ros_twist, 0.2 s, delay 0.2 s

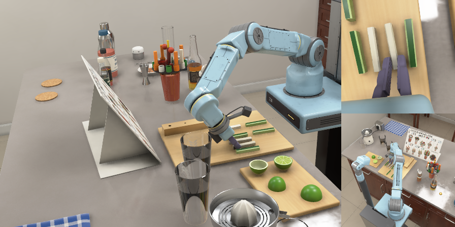R 511 393 33, -55 -1 -83, -2 100 0, 11. Base. Camera 930 1490 714, -18 -89 -43, -97 23 -8

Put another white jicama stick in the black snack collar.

twist: {linear: {x: 0.011, y: -0.027, z: 0.120}, angular: {x: -0.13, y: -0.09, z: -0.10}}
gripper: {position: 0.007}
cmd_vel: {linear: {x: 0.000, y: 0.000}, angular: {z: 0.00}}
